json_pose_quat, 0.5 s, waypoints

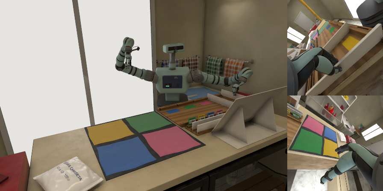R 441 -331 348, 0 0 -100, 100 0 0, 81, tips 13 -10 103, 18 89 104, 3 90 105. L 264 529 58, 0 -1 -100, -57 82 -1, 4, tips 13 -29 105, 18 -45 106, 4 -46 106. Base. Camera 1919 14 589, -94 -15 -31, -15 99 -5
{"right": {"position": [0.441, -0.331, 0.348], "rotation": [0.000, -0.707, -0.707, -0.001], "gripper": 0.081, "thumb": [0.013, -0.010, 0.103], "index": [0.018, 0.089, 0.104], "middle": [0.003, 0.090, 0.105]}, "left": {"position": [0.264, 0.529, 0.058], "rotation": [0.000, 0.299, -0.954, 0.006], "gripper": 0.004, "thumb": [0.013, -0.029, 0.105], "index": [0.018, -0.045, 0.106], "middle": [0.004, -0.046, 0.106]}, "base": [0.000, 0.000, 0.000]}

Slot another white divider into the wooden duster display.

{"right": {"position": [0.441, -0.332, 0.348]}, "left": {"position": [0.264, 0.530, 0.047], "gripper": 0.000, "thumb": [0.014, -0.037, 0.103], "index": [0.018, -0.039, 0.104], "middle": [0.003, -0.043, 0.104]}}
